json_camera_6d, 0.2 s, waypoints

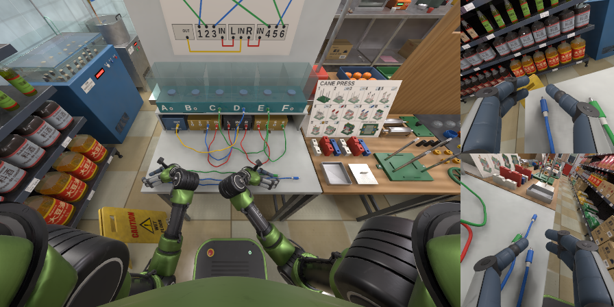R 191 112 687, 91 15 39, 26 52 -82, 26, tips 0 -23 145, 12 21 147, -12 21 147. L -364 107 690, -94 20 28, 14 -53 84, 26, tips 0 22 146, 12 -21 147, -12 -21 147. Base. Head 0 55. Camera 1503, 0 -57 -82
{"right": {"position": [0.191, 0.112, 0.687], "rotation": [0.323, -0.844, -0.428, 0.265, 0.515, -0.815], "gripper": 0.026, "thumb": [0.000, -0.023, 0.145], "index": [0.012, 0.021, 0.147], "middle": [-0.012, 0.021, 0.147]}, "left": {"position": [-0.364, 0.107, 0.690], "rotation": [-0.315, -0.824, -0.470, 0.137, -0.529, 0.837], "gripper": 0.026, "thumb": [0.000, 0.022, 0.146], "index": [0.012, -0.021, 0.147], "middle": [-0.012, -0.021, 0.147]}, "base": [0.000, 0.000, 0.000], "head": [-0.002, 0.958]}

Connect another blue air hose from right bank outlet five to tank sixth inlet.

{"right": {"position": [0.187, 0.121, 0.701], "rotation": [0.319, -0.847, -0.426, 0.272, 0.512, -0.815], "gripper": 0.018, "thumb": [0.000, -0.019, 0.146], "index": [0.012, 0.017, 0.147], "middle": [-0.012, 0.016, 0.147]}, "left": {"position": [-0.358, 0.117, 0.703], "rotation": [-0.312, -0.827, -0.467, 0.145, -0.527, 0.837], "gripper": 0.013, "thumb": [0.000, 0.016, 0.144], "index": [0.012, -0.016, 0.146], "middle": [-0.012, -0.015, 0.146]}, "base": [0.000, 0.000, 0.000], "head": [-0.002, 0.958]}
